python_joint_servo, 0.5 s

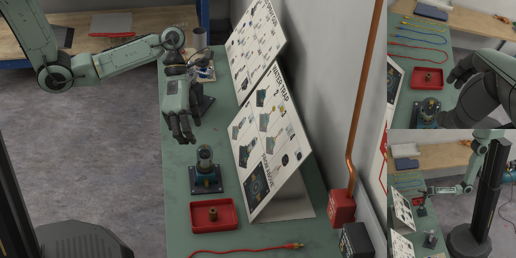R joints 3 5 100 -42 -106 114, 507 -169 199, 27 -16 -95, -52 -85 -1, 60, tips 19 16 149, 31 96 150, 8 96 150, -14 48 80. Torso joints 825. Camera 261 -1350 1226, 16 75 -65, 97 -23 -3
arm.servo_j([0.044, 0.092, 1.748, -0.732, -1.844, 1.984])
arm.gripper.move(0.060)
arm.move_thumb(0.019, 0.016, 0.149)
arm.move_index(0.031, 0.096, 0.150)
arm.move_middle(0.008, 0.096, 0.150)
arm.move_ring(-0.014, 0.048, 0.080)
torso.move(0.825)

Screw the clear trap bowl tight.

arm.servo_j([0.038, -0.171, 2.013, -0.722, -1.512, 1.841])
arm.move_thumb(0.019, 0.017, 0.149)
arm.move_index(0.031, 0.095, 0.150)
arm.move_ring(-0.014, 0.048, 0.079)
